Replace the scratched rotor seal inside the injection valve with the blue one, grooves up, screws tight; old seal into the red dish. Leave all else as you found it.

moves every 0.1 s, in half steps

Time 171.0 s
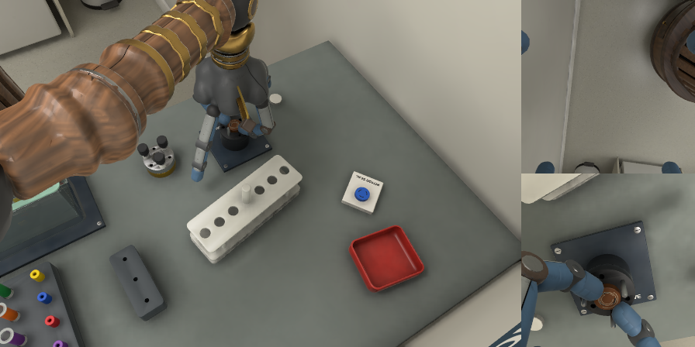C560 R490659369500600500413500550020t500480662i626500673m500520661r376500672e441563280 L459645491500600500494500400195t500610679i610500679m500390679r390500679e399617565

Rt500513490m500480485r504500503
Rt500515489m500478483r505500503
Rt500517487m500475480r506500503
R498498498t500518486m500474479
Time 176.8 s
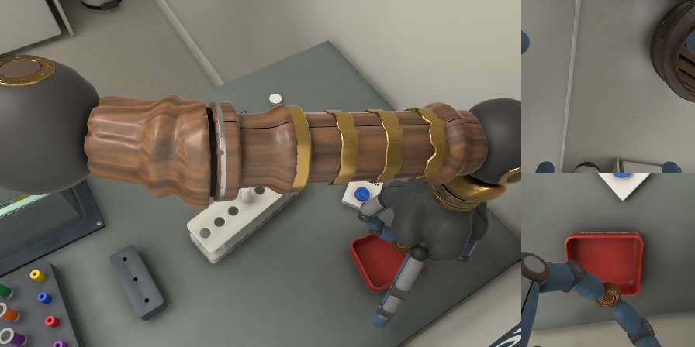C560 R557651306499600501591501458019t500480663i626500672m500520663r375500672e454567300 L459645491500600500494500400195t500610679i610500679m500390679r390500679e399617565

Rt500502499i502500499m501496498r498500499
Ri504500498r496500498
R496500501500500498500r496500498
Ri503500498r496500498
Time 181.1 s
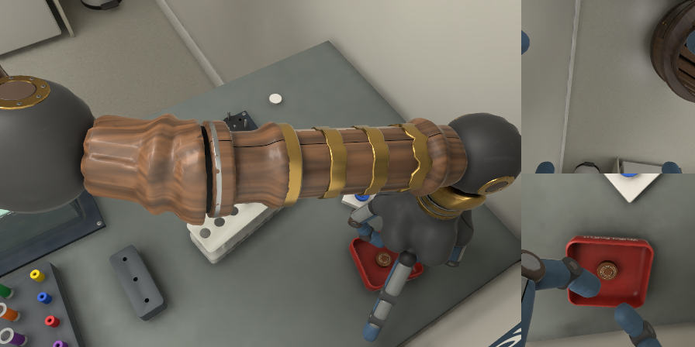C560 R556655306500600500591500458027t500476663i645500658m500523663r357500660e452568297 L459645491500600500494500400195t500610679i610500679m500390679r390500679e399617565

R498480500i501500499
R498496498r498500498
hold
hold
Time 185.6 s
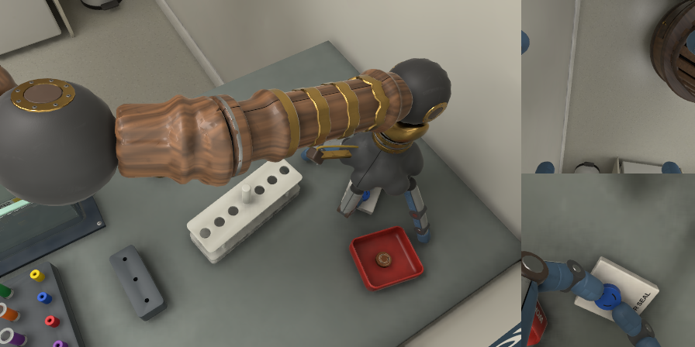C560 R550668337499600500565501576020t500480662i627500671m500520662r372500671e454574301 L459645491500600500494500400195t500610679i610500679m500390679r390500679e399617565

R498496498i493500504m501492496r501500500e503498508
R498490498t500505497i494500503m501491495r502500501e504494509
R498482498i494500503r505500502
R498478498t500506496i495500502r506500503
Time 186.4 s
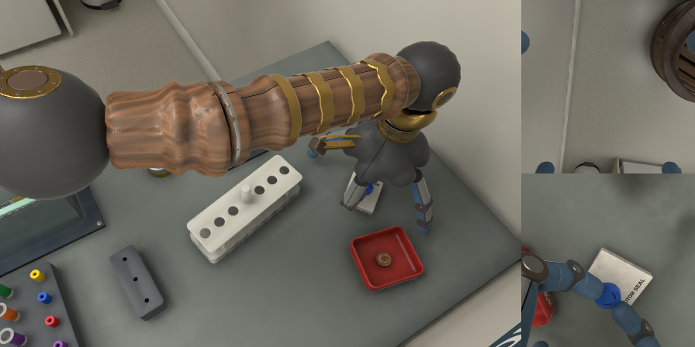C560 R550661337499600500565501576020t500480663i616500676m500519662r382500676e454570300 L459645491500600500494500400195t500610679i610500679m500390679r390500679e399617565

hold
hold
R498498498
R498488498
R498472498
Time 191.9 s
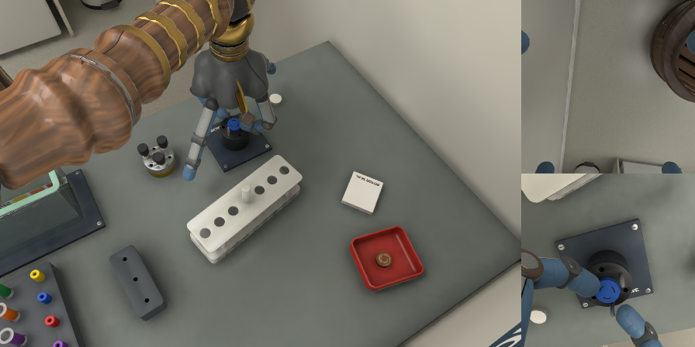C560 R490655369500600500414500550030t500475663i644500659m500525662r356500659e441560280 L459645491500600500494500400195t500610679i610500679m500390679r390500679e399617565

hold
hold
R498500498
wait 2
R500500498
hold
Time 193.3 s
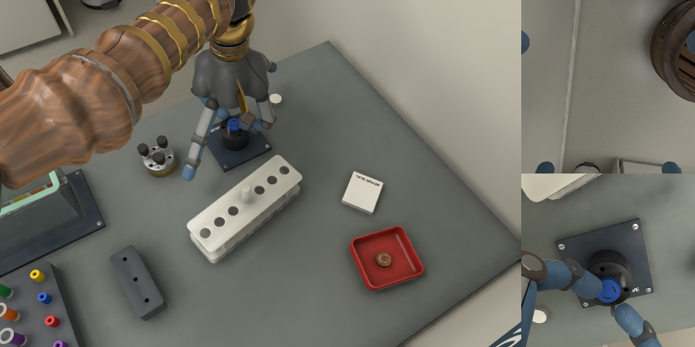C560 R490655369500600500414500550023t500479663i645500658m500522663r354500657e441560280 L459645491500600500494500400195t500610679i610500679m500390679r390500679e399617565

Rt500505500m500495500
hold
Rt500502499m500497498
Rt500506495i495500504m500490493r505500505
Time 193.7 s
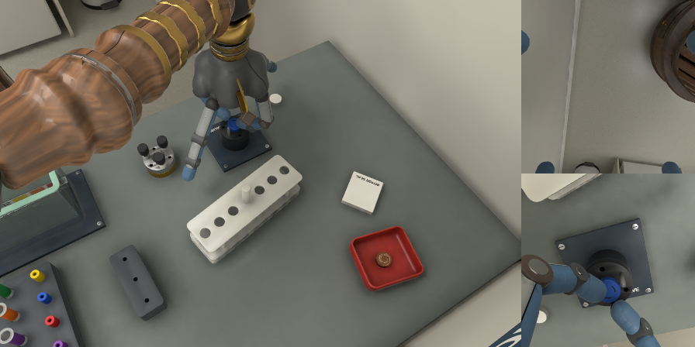C560 R490655369500600500414500550014t500484662i645500658m500517662r354500657e441560280 L459645491500600500494500400195t500610679i610500679m500390679r390500679e399617565

Rt500501499i501500500m500498499r501500500
R498502498t500504498i496500503m500494497r504500503
R500506498t500506496i493500506m500491494r507500505
R500506498t500498503i502500498m500503504r497500498
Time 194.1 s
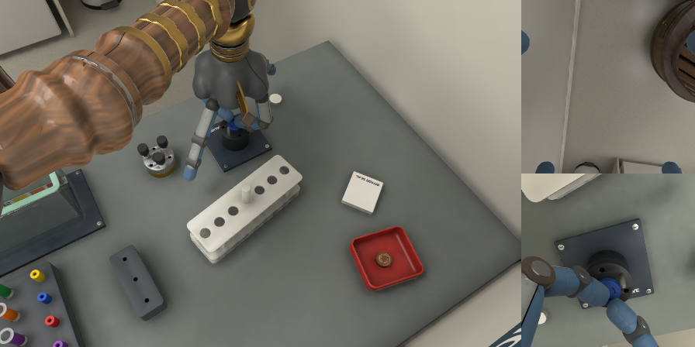C560 R490656369500600500414500550001t500489659i641500661m500510658r359500661e441560280 L459645491500600500494500400195t500610679i610500679m500390679r390500679e399617565

R498504498m500506505
R498504498
R498504498t500497502
Rt500498501m500502502
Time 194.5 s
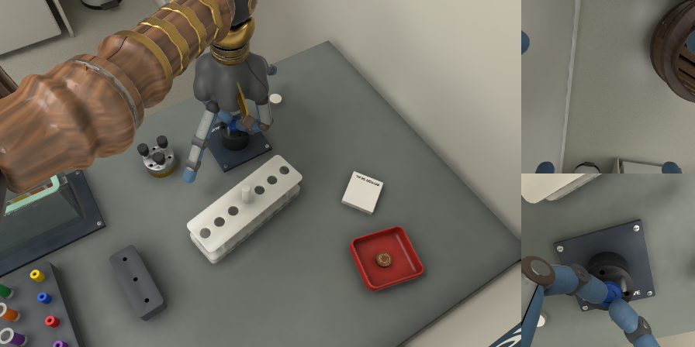C560 R490657369500600500414500550009t500485662i645500658m500515662r354500658e441561280 L459645491500600500494500400195t500610679i610500679m500390679r390500679e399617565

R498504498m499502502
Rt500498501
R500506498m499503502
hold
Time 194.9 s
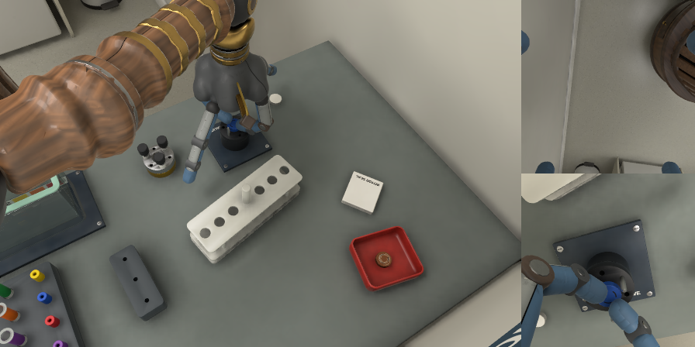C560 R490658369500600500414500550010t500485662i646500657m500515662r354500658e441561280 L459645491500600500494500400195t500610679i610500679m500390679r390500679e399617565

R498506498
R498506498t500498502
R498508498m499503503
R498510498t500497503
hold
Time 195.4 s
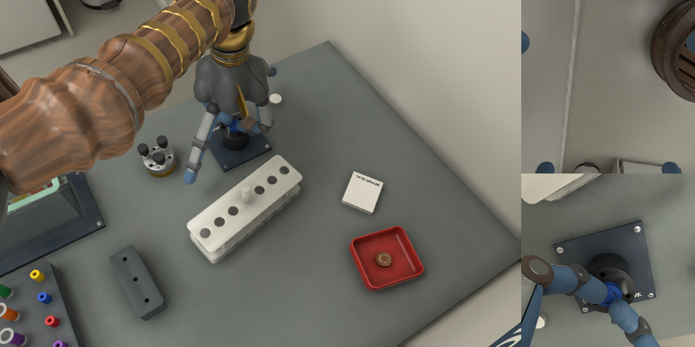C560 R490658369500600500414500550010t500485662i646500657m500515662r354500658e441562280 L459645491500600500494500400195t500610679i610500679m500390679r390500679e399617565

R498510498
R498510498m499504504
R498512498t500497504
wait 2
R498502498e503496506
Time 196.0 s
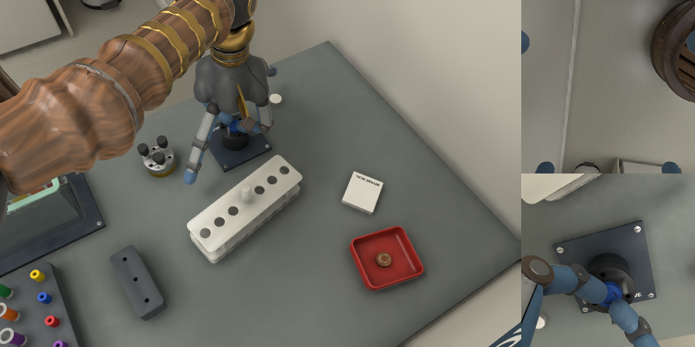C560 R490658369500600500414500550010t500485662i646500657m500515662r354500658e441562280 L459645491500600500494500400195t500610679i610500679m500390679r390500679e399617565

R498490498m499505505
R498472498
R498454498
R496448499m499500500
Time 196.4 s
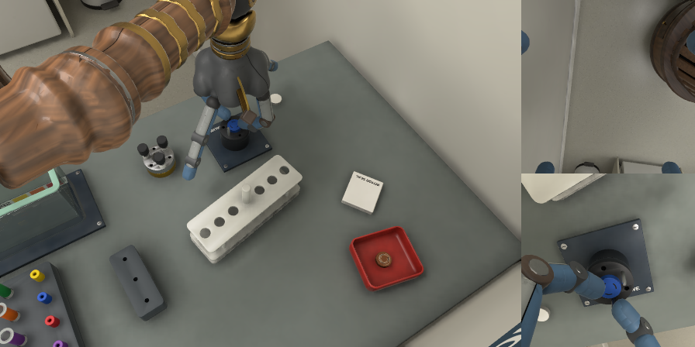C560 R490653369500600500414500550018t500482666i646500657m500519666r354500658e440558280 L459645491500600500494500400195t500610679i610500679m500390679r390500679e399617565

R496456499t500502498m500497498e499476504
R498474498m500497497
Rt500502498m501497497
hold
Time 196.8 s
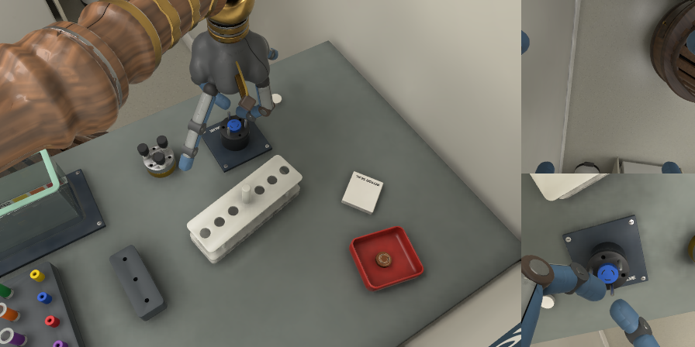C560 R490647369500600500414500550013t500484664i646500657m500517664r354500658e440555280 L459645491500600500494500400195t500610679i610500679m500390679r390500679e399617565

hold
R509500515500514500500t500498499m500502499
R522500533500532500500t500492499m500507499
R535500549500550500500t500488500m500512500e538502554
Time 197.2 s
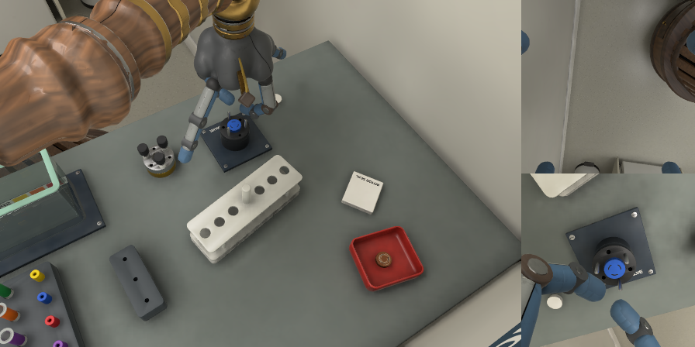C560 R493647372500600500420500560017t500481663i646500657m500518662r354500658e442555283 L459644491500600500494500400195t500610679i610500679m500390679r390500679e399617565

R543500559500562500500e542498566
R551500568500568498500t500495500e546504577
R553504570500572498500e545510579
R549516566500570498500e540518576
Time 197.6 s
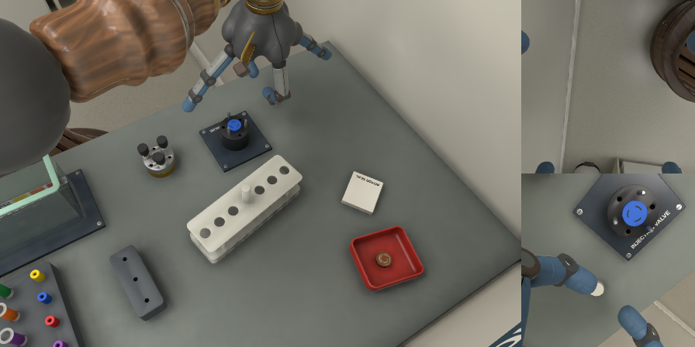C560 R504648387499600499460500592036t500472663i646500657m500528663r354500658e452555299 L459645491500600500494500400195t500610679i610500679m500390679r390500679e399617565

R543530559502562498500e535524571
R527542540502540498500
R513544516502518498500
R502536502502506498500
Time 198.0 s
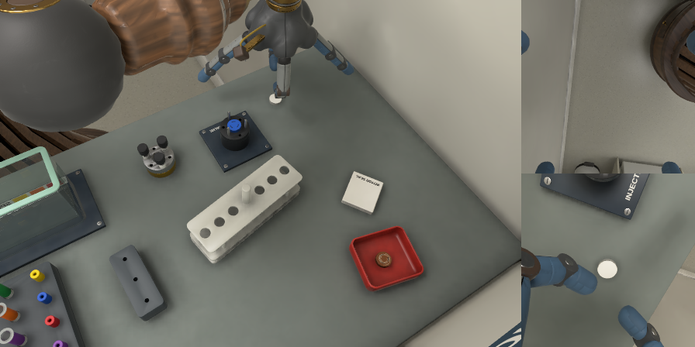C560 R511656396499600499492501600036t500472663i646500657m500528663r354500658e457561310 L459645491500600500494500400195t500610679i610500679m500390679r390500679e399617565

R498526498
hold
R498504498500500500500
hold
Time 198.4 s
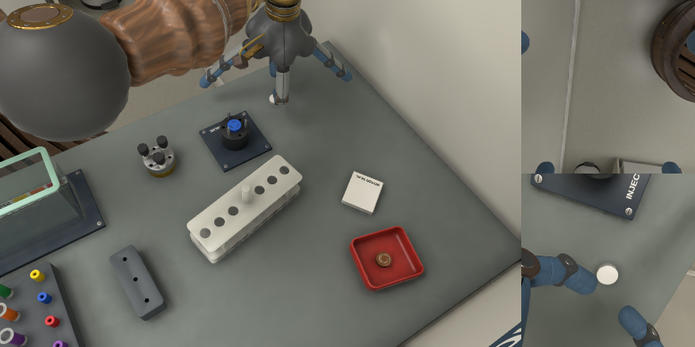C560 R511660396500600500492500600036t500472663i646500657m500528663r354500658e458563310 L459645491500600500494500400195t500610679i610500679m500390679r390500679e399617565

hold
R497514496
R497530496e503514506
R498538498
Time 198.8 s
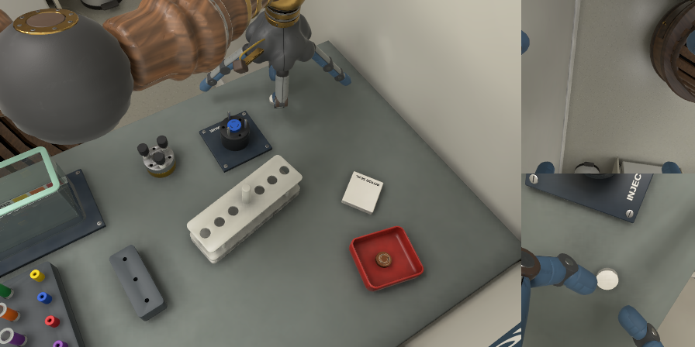C560 R511664396499600500492500600036t500472663i646500657m500528663r354500658e458565311 L459645491500600500494500400195t500610679i610500679m500390679r390500679e399617565

R500534498
R498528498
R498520498
R498514498
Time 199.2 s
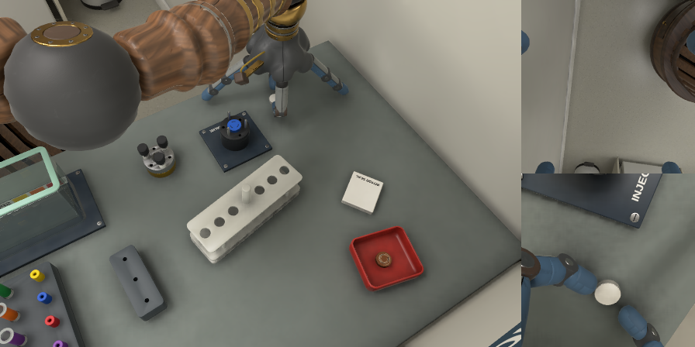C560 R511670396499600500492500600036t500472663i646500657m500528663r354500658e459569311 L459645491500600500494500400195t500610679i610500679m500390679r390500679e399617565

R498508498
R498504498
hold
hold
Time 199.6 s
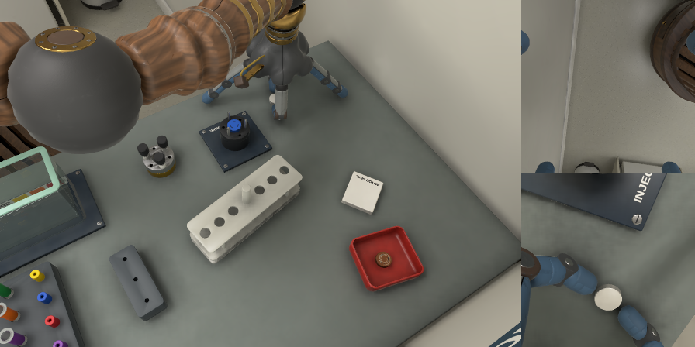C560 R511672396499600500492500600036t500472663i646500657m500528663r354500658e459570311 L459645491500600500494500400195t500610679i610500679m500390679r390500679e399617565

hold
hold
hold
R498496498
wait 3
Rt500506500m500494500
Rt500511500m500489500
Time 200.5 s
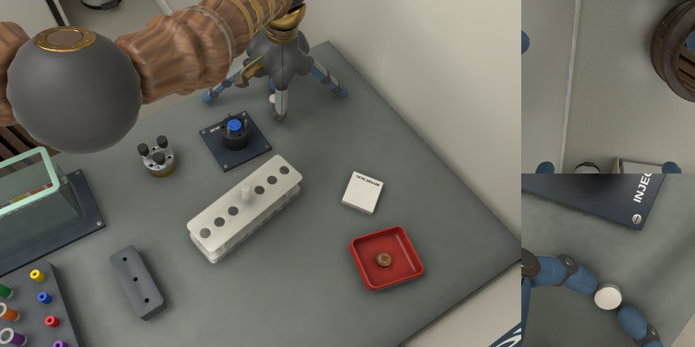C560 R511671396499600500492500600035t500473663i646500657m500528663r354500658e459570311 L459645491500600500494500400195t500610679i610500679m500390679r390500679e399617565

Rt500504500m500497499
Rt500502498i498500502m500495497r501500501
Rt500504497i495500504m500492495r505500504
Rt500507496i492500506m500489494r509500507
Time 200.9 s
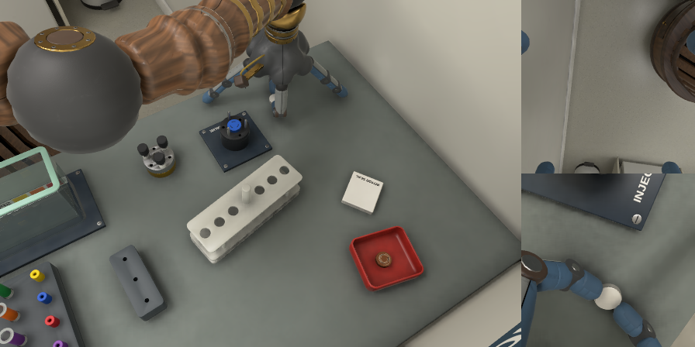C560 R511671396499600500492500600020t500480661i644500659m500520661r356500659e459570311 L459645491500600500494500400195t500610679i610500679m500390679r390500679e399617565

Rt500505498i492500506m500493497r508500507
Ri492500506m500492495r508500506
Rt500505497i492500505r508500506
Ri492500505m500491494r508500506
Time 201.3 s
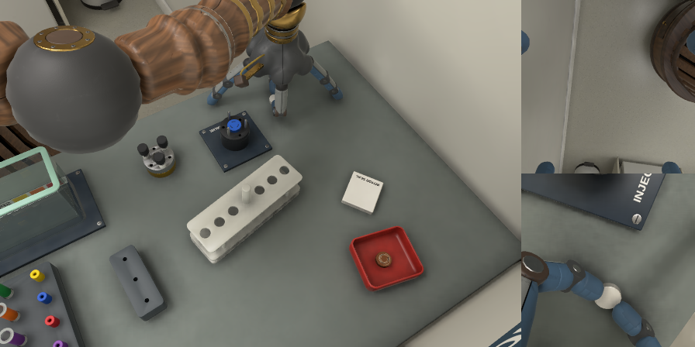C560 R511671396500600500492500600019t500480662i634500666m500520662r365500666e459570311 L459645491500600500494500400195t500610679i610500679m500390679r390500679e399617565

Ri492500505r508500505
hold
Ri494500504r505500503
R498500498t500506496i493500504m500491495r508500505
